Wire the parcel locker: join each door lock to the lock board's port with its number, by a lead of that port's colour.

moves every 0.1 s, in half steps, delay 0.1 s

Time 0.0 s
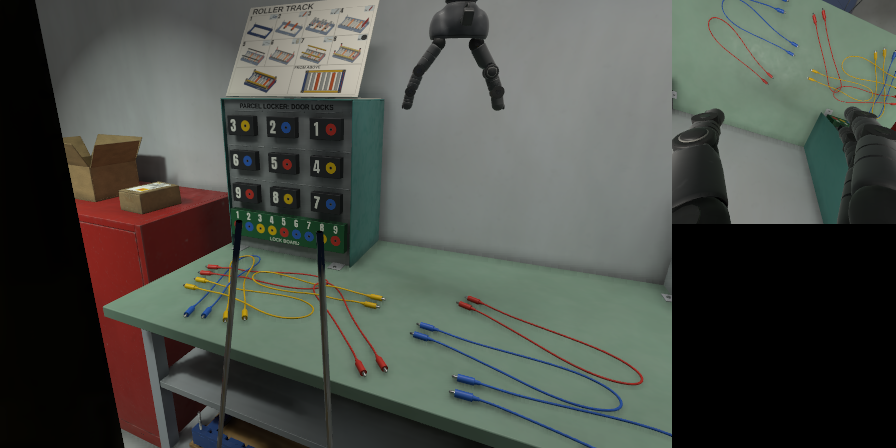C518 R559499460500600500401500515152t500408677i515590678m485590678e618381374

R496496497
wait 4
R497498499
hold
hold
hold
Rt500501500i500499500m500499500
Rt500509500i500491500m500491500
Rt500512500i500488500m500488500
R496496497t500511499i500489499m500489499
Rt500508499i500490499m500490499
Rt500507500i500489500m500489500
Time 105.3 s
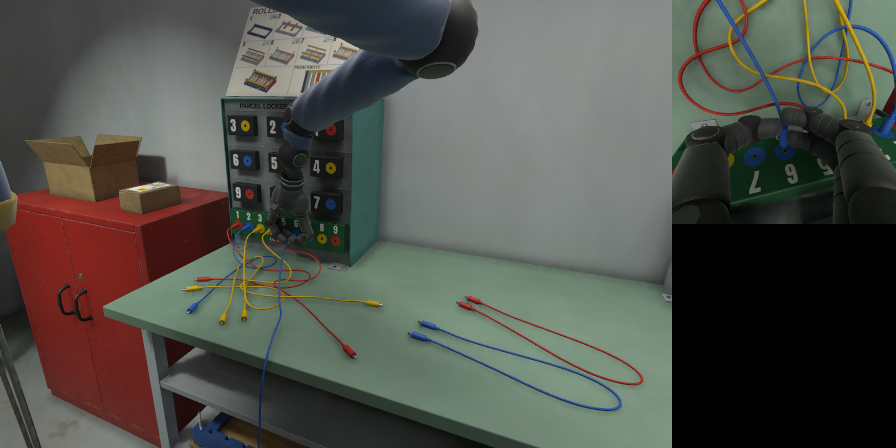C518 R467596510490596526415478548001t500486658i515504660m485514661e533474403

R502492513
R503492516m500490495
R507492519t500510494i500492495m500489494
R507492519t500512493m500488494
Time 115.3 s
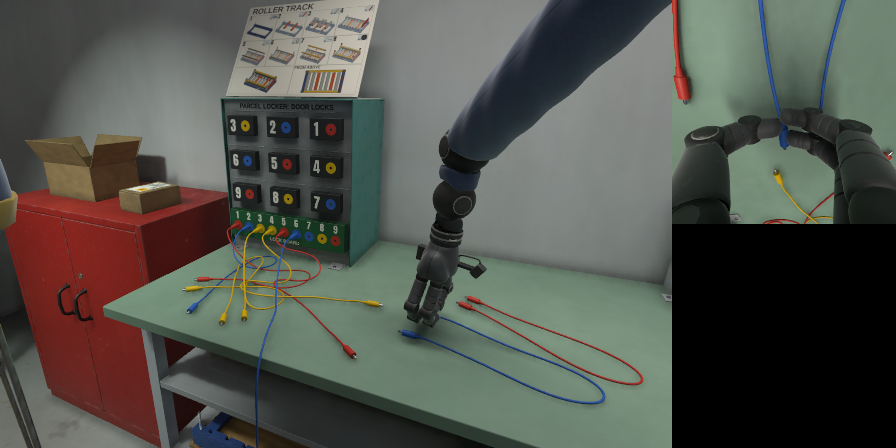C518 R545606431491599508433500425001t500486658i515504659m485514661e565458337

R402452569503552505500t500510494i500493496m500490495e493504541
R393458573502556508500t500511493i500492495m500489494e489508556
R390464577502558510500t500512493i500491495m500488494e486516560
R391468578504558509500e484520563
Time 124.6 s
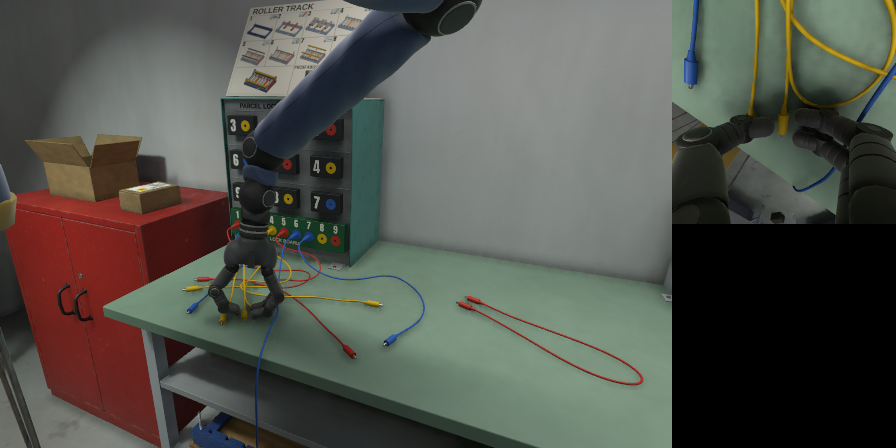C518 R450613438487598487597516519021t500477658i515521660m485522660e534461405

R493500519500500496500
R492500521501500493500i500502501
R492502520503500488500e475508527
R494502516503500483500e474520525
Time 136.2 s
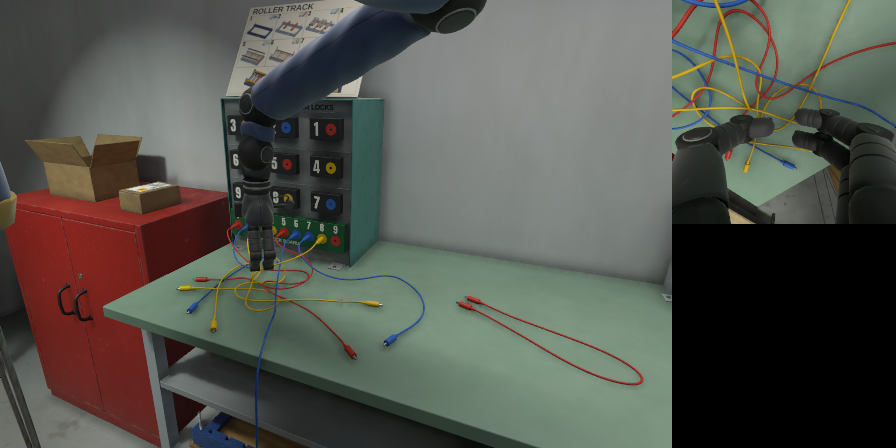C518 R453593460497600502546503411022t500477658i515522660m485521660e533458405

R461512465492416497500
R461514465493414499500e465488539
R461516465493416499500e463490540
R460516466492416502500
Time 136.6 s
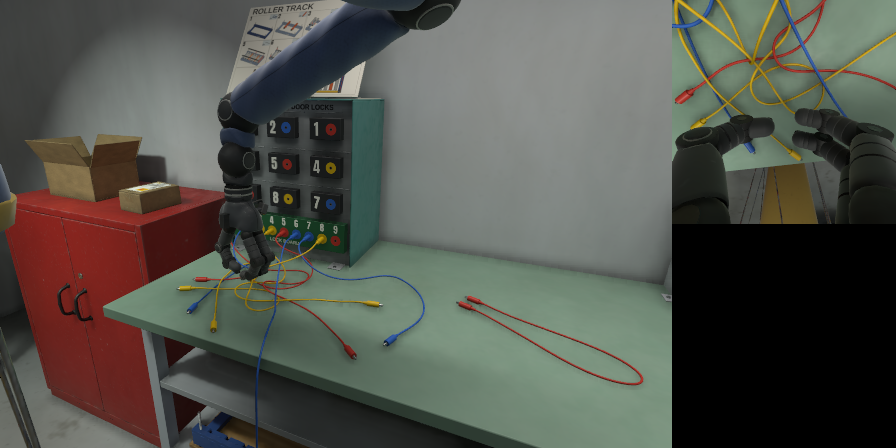C518 R445597452500600496589499454022t500477658i515522660m485521660e526456414

R460518466492422502500
R465518468493428503500
R469522468495444503500
R473522471495460503500
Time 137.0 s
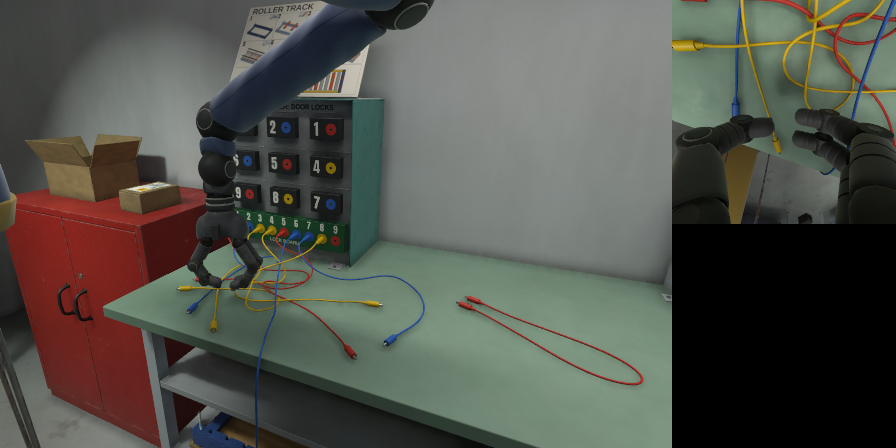C518 R438601445502600491600499508022t500477658i515522660m485521660e519457420

R479520475496476502500
R484518481498488501500
R491512486
R497508493
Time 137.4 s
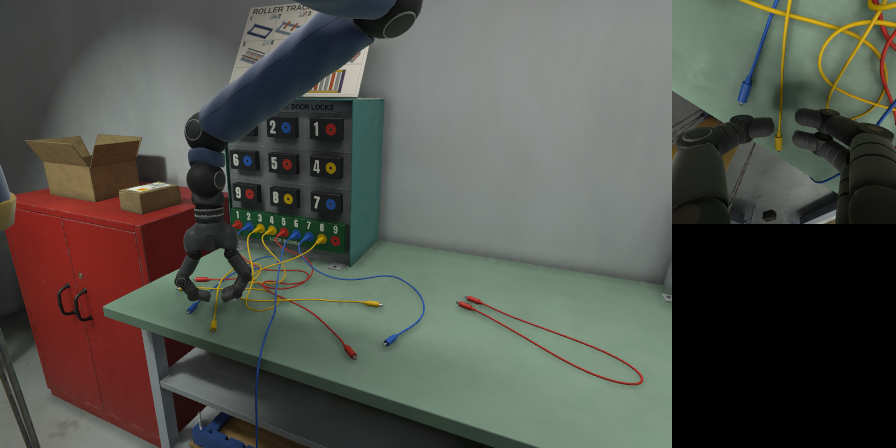C518 R434606440502599490597500524022t500477658i515522660m485521660e517460422

R498502496
hold
hold
R499500494
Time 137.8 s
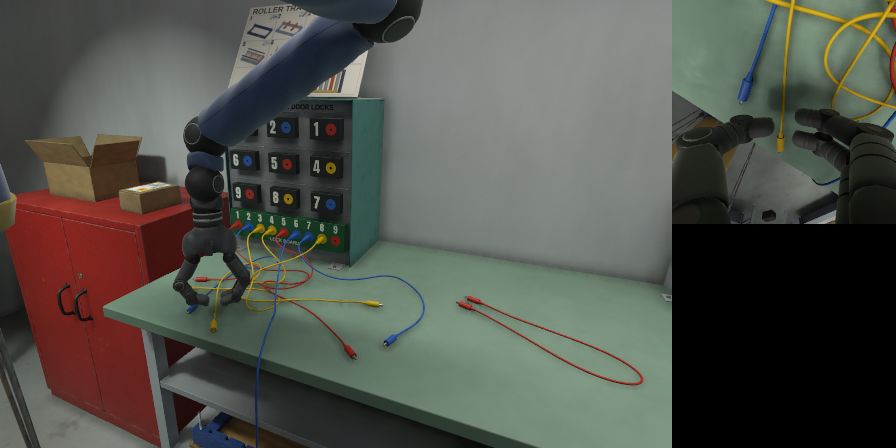C518 R434607440502599490597500524022t500477658i515522660m485521660e517461422

R501504488
R502510481e503504496
R502514477500498500500e507510492
R501518475e509512491
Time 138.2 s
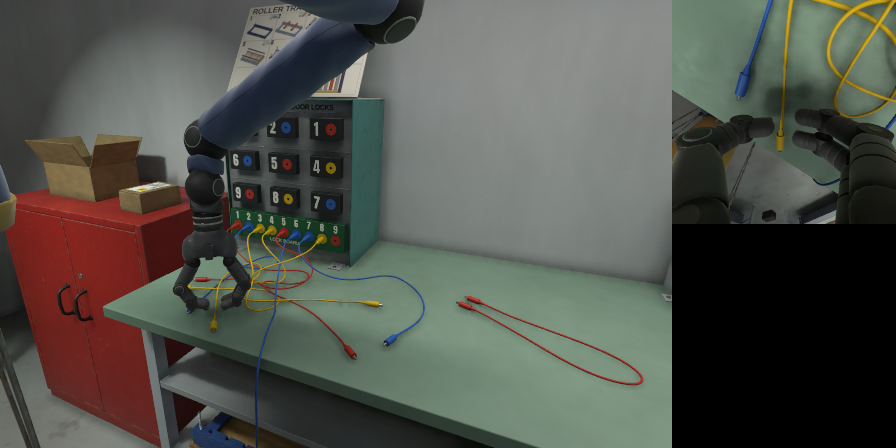C518 R435609436502599490597500524022t500477658i515522660m485521660e517462421

R504518476t500504500i500496500m500496500e510516489
R503518479i500495500m500495500
R502516481t500504500
R499512485t500503500i500495500m500495500
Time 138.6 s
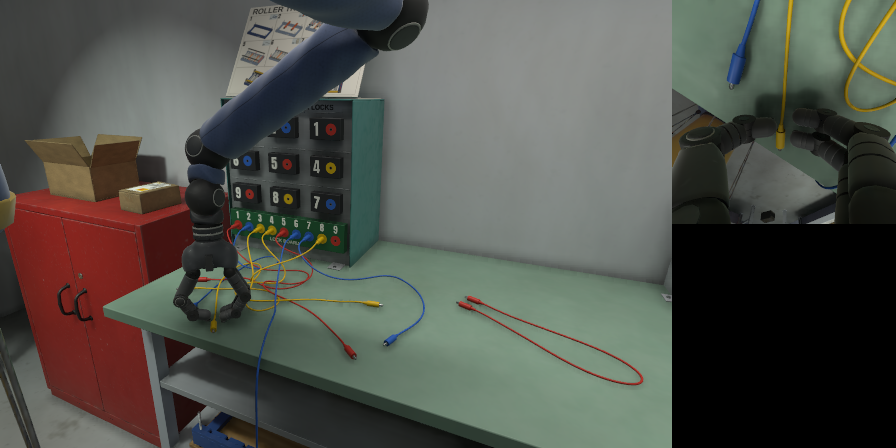C518 R436613432502599490597500524014t500481658i515518660m485517660e519465419

R500506491t500503500i500495500m500495500
Rt500503500i500496501m500495500
Rt500504500i500496501m500495500
Rt500504500i500497501m500495500
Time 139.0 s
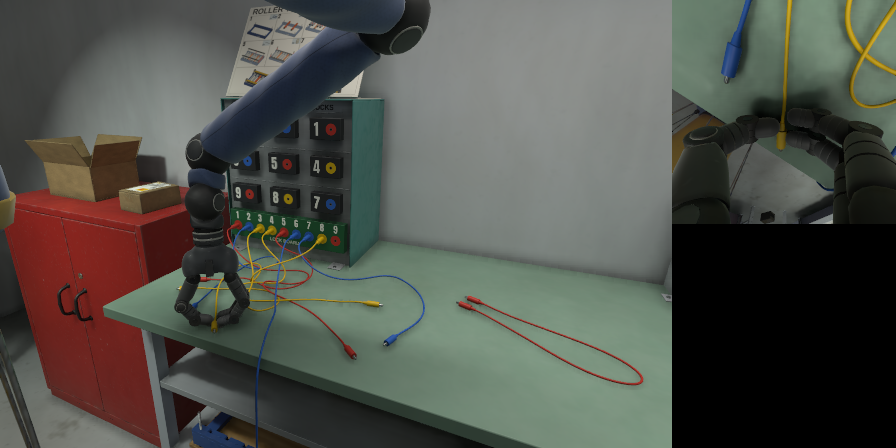C518 R436614431502599490597500524006t500484659i515512659m485512660e519465419

Rt500499500i500496501m500501500
R497498499t500498500i500496501
Ri500496501
Ri500496501
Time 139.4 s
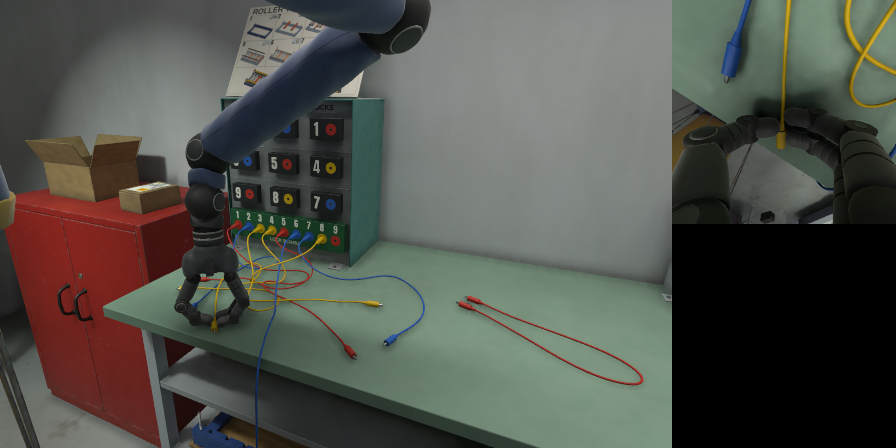C518 R436614431502599490597500524005t500483659i515508659m485513660e519465419

Ri500496501
R496500500t500502500i500501501m500499500
Rt500505498i500499499m500497498
R496498500
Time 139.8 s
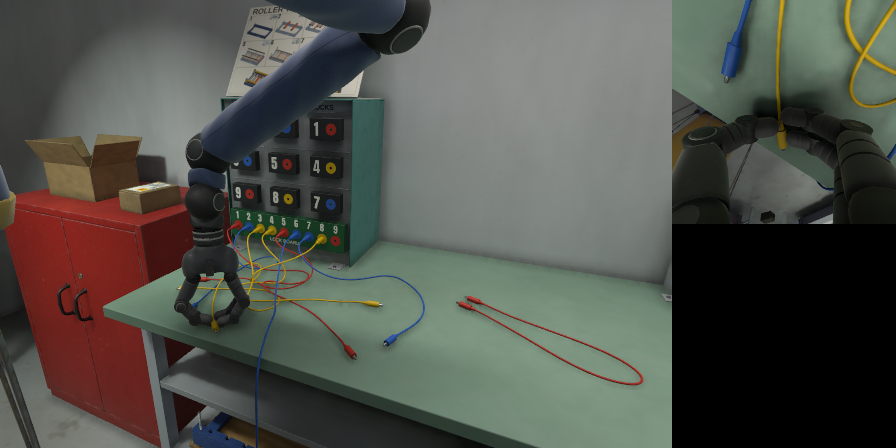C518 R436614431502599490597500524003t500484659i515506659m485513660e519465419

R497494499
R498486501m500497499
R499474503502502499500t500504498i500498499
R499464507502508499500m500496499
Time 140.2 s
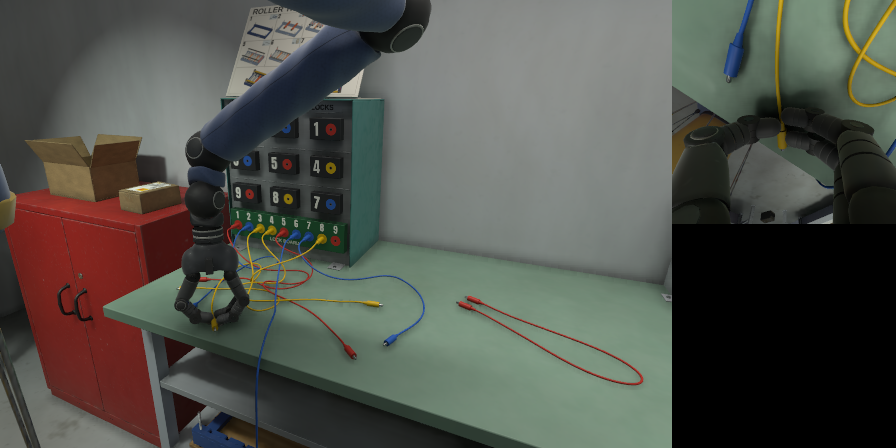C518 R436611431502599490597500524002t500485659i515506659m485513660e520464419

R499456512502526499500t500505498i500497499
R502452519504544498500t500505497m500495498
R504452527508560498500t500506497i500496498m500495498
R506450531509574500500t500507497i500496498m500494498
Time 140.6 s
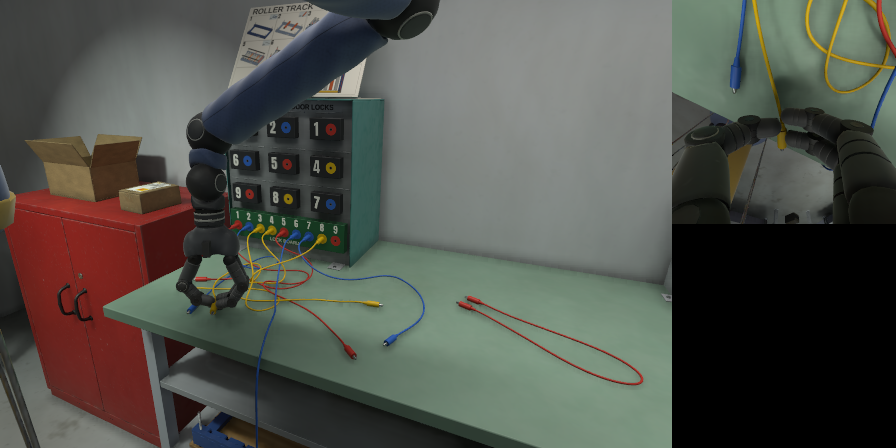C518 R437602435500600493600499495001t500485659i515505660m485512660e524459415

R508452536507582501500t500507496i500495497e533488467
R507454539507584501500t500508496m500493497e530488470
R506458541508584503500t500508495i500494497e527494469
R507460543507584506500m500492496e527498467
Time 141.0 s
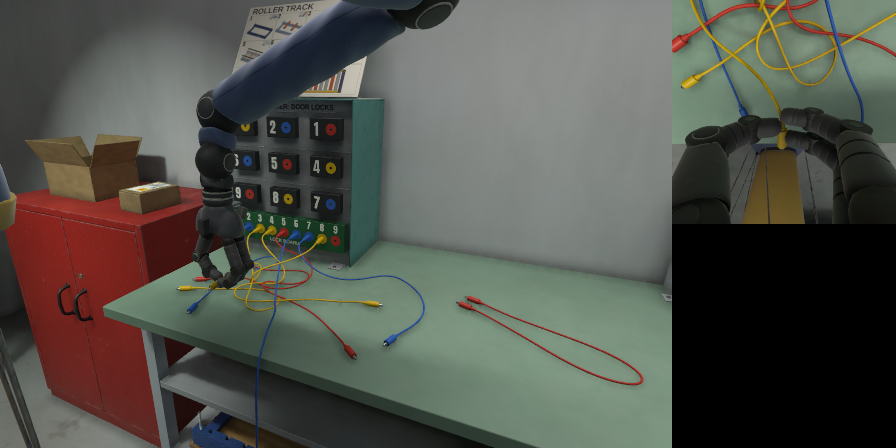C518 R439593444497600500579502439000t500486659i515505659m485512660e530457409

R511462546505586506500t500509495i500494497e526496470
R510466544504584509500t500510494m500491496
R509466547504584509500i500493496
R510466549503584512500
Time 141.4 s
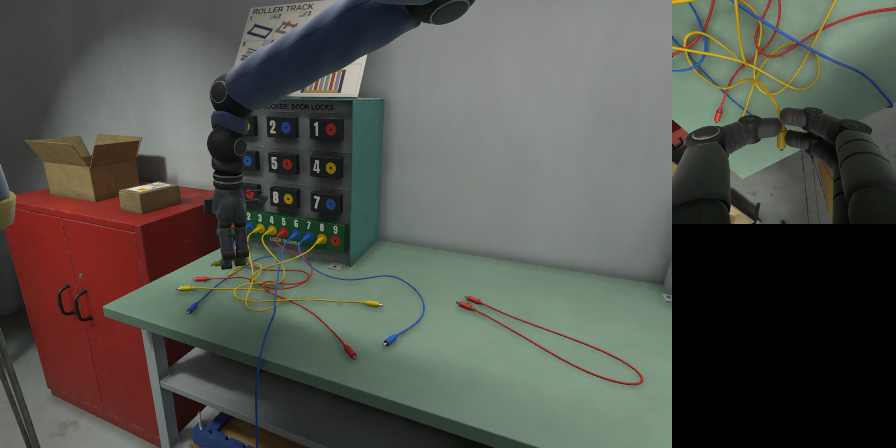C518 R441585454492599506528508404000t500486659i515504659m485512660e535457404

R510470549502584513500t500511494m500490496e522508472
R512470549502584513500e519504475
R511470550502584514500t500512492i500492495m500489495e516508477
R512472549501584515500
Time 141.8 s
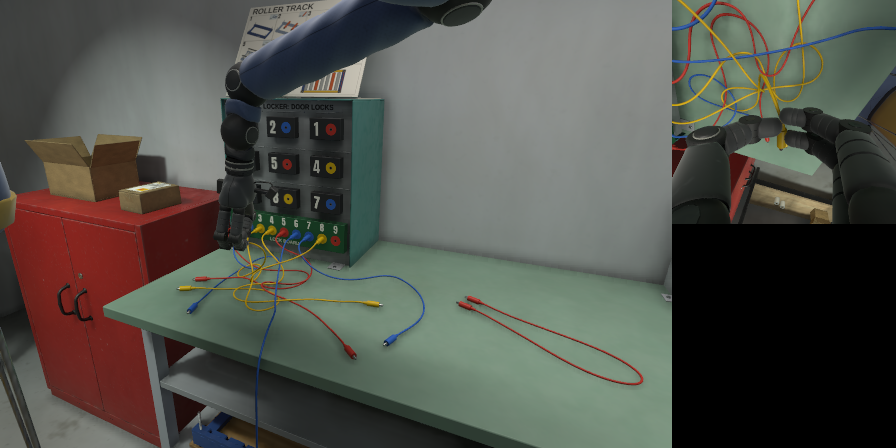C518 R444579465488598513467509406000t500486659i515504659m485512660e538458399

R513474551500584518500
R514476553499584521500
R513480551497582521500
R514480553497580521500e511520481
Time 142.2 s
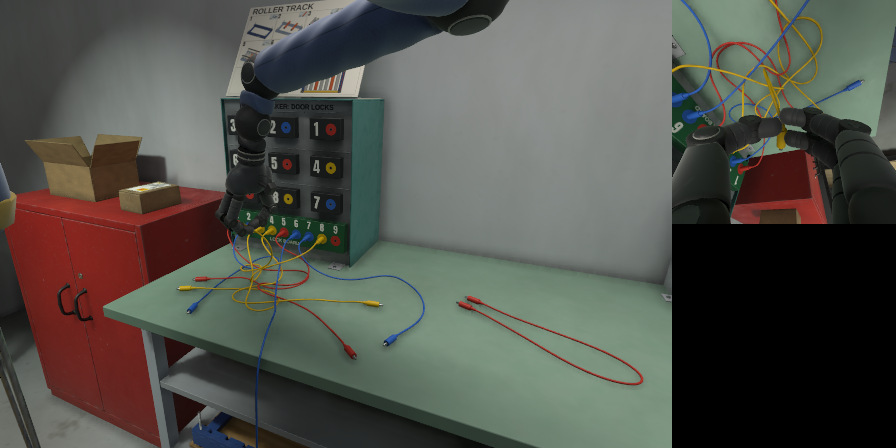C518 R447575476485597519419499442000t500486659i515504659m485511660e541462395

R514480553496582524500e509520482
R515482555496582524500e509524482
R516484552495580527500e506530484
R519486553495578527500e506530484
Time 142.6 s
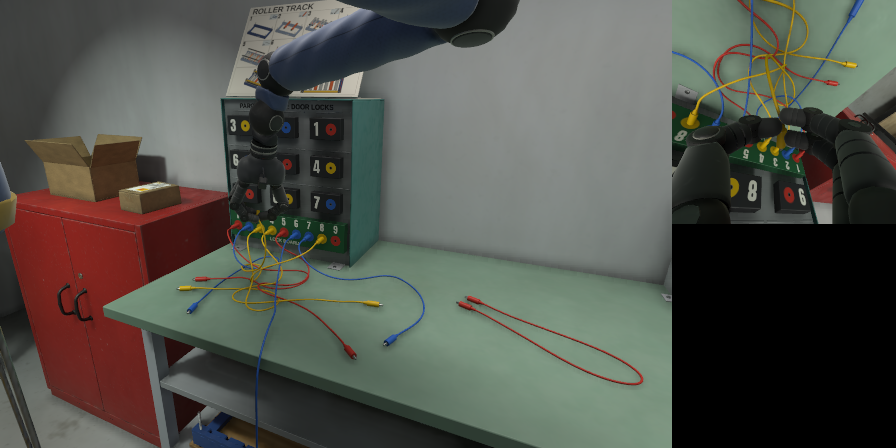C518 R451571488481595526402481498000t500486659i515504659m485511660e542466392

R519488553494570525500e505528487
R519490555495558522500
R517496550496542515500
R518494547498528510500
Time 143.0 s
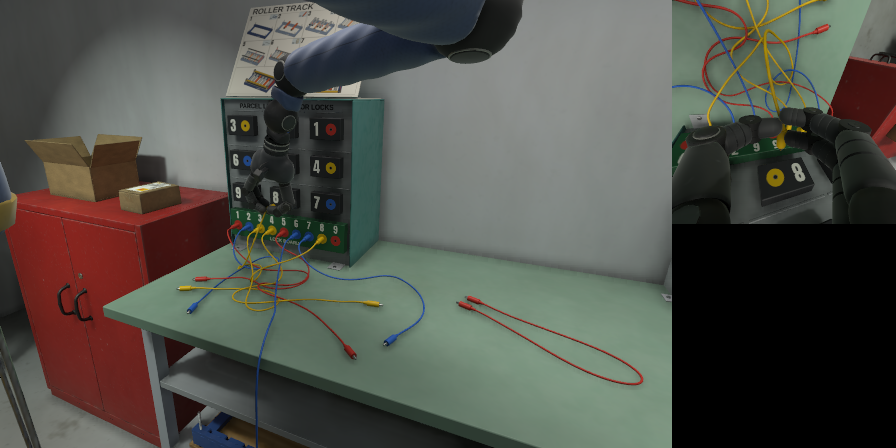C518 R455570499478593530414467539000t500486659i515504659m485511660e542471392

R514496540500514504500
R510496531t500510494i500494497m500491496
R505498520t500507496i500496498m500494497
R502498510502500499500
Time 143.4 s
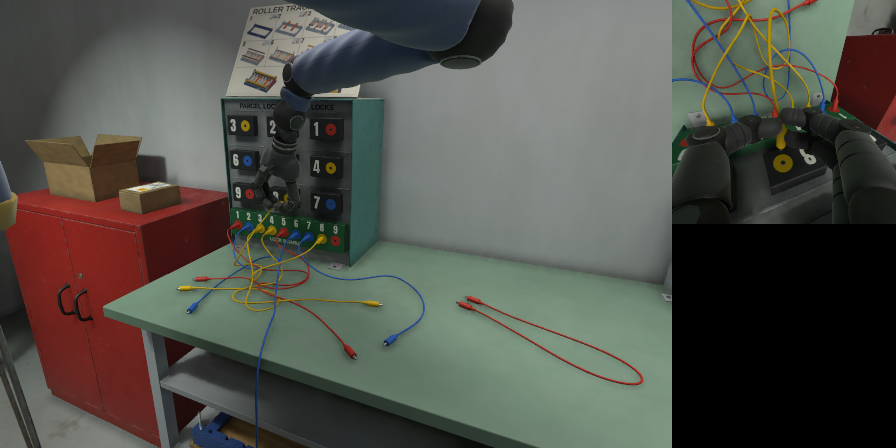C518 R458570507478592531418465544000t500486660i515504660m485511660e540472394

hold
R497496499
R497496499
hold
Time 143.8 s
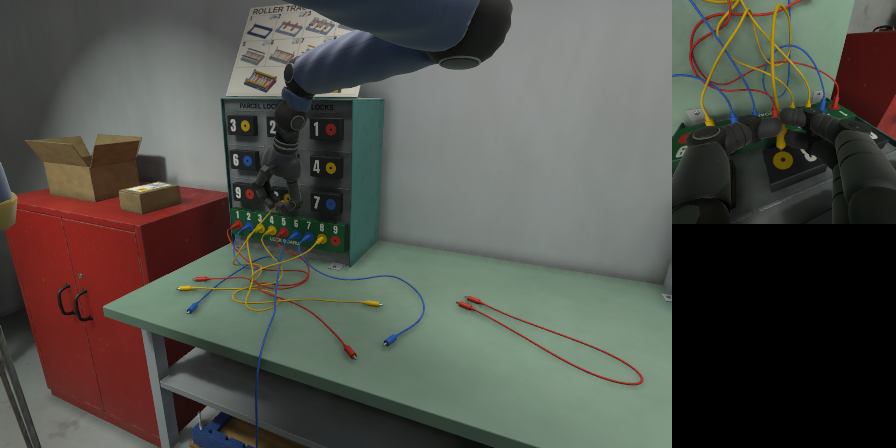C518 R459570507478592532418465544000t500486660i515504660m485511660e540472394

hold
hold
hold
R496498497
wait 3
R500498504500496500500
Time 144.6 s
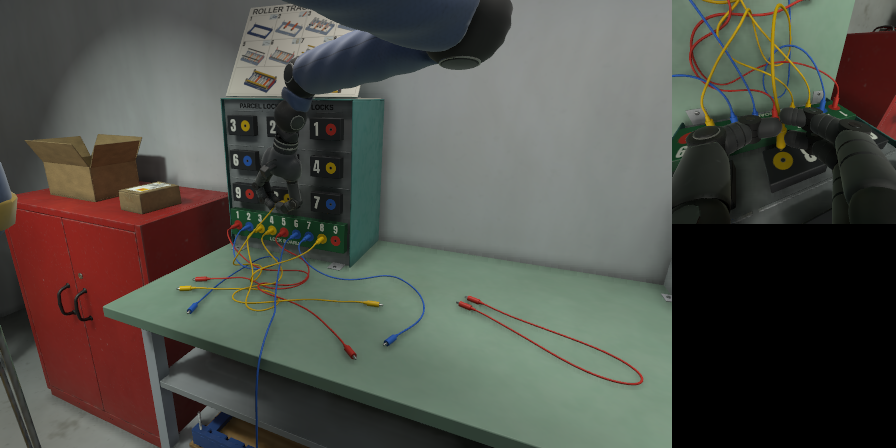C518 R459570507478592532418465544000t500486660i515504660m485511660e540472394

R503498512502494499500
R506496517503494496500
R504496518501494497500e493492512
R503496516
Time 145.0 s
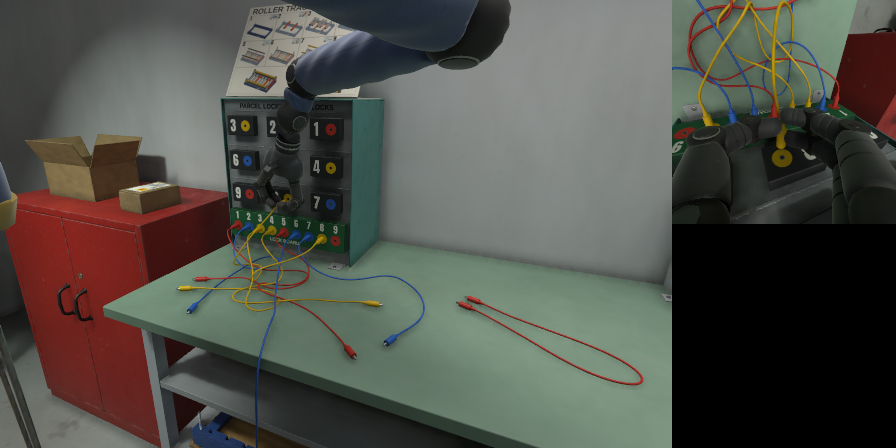C518 R460570510478592532416465541000t500486660i515504660m485511660e539471396

R504496514
R505492511502500499500
R505490511
R505490515
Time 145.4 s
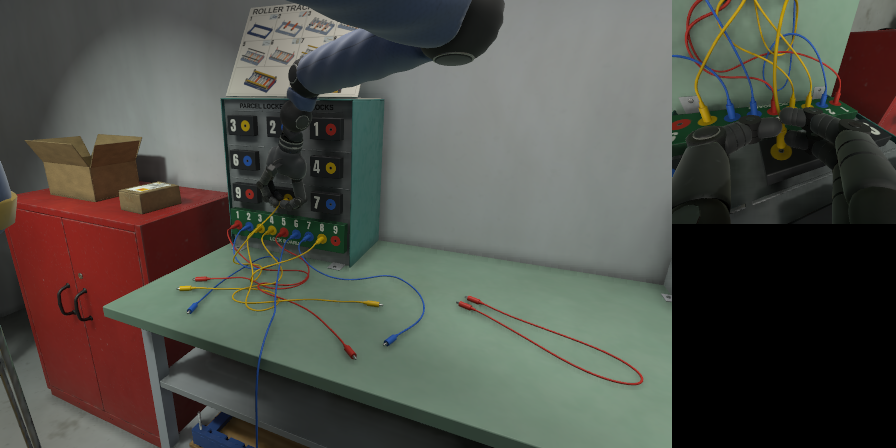C518 R461569512477592532415465540000t500486660i515504660m485512660e539470396

R508492521t500509495i500494497m500492497
R507494519t500510494i500494496m500491496
R503496516t500511493i500493496m500490495
Rt500512492i500492495
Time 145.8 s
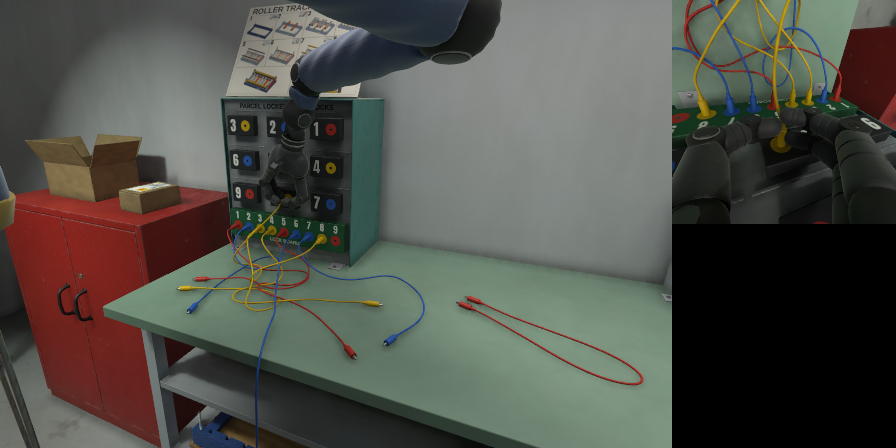C518 R462569514477592532415465540000t500486660i515504660m485512661e538470398

R504496514t500513492i500491495m500489494
hold
hold
R502496508t500511493i500494496m500490495
R499498503t500503496i500503499m500498498
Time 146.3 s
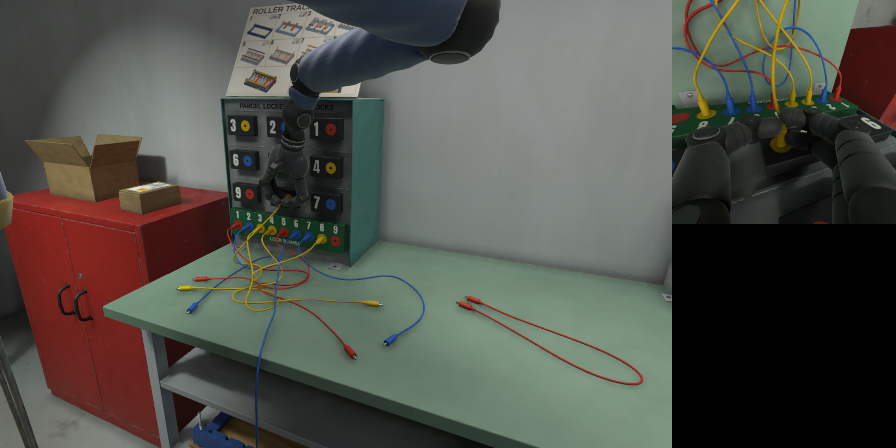C518 R462569514478592532415465540000t500486659i515503659m485512660e538471398

R498498501t500494499i500514500m500507499
Rt500491501i500517501m500510500
Rt500490502i500517502m500510501
R496494495t500494500i500509501
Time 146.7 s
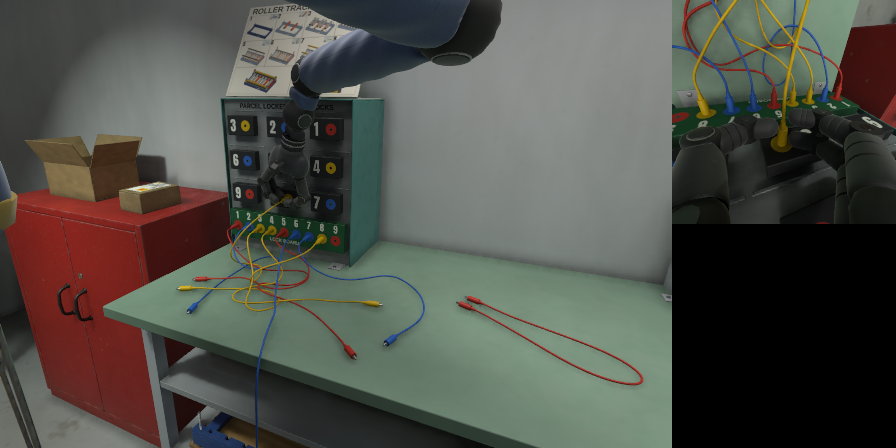C518 R462569515477592532415465540019t500478660i515519660m485520660e538471397

R494486483t500499499i500503500m500502500
R499480465
R515482438i500499500e533490453
R537492416499498498500e545490432
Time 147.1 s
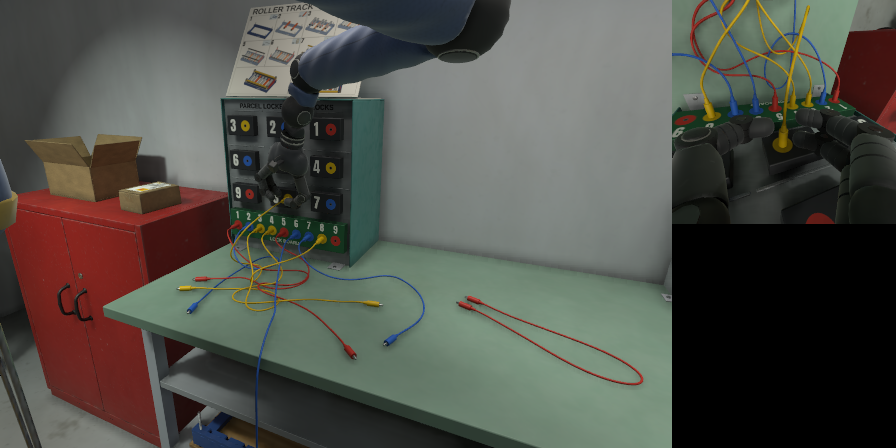C518 R463567508478592532415465540023t500477658i515522660m485522660e542469392

R563506408498492496500e551494416
R582518412499486494500e548500411
R595524424500478491500e542496416
R602528430498472487500e536490423
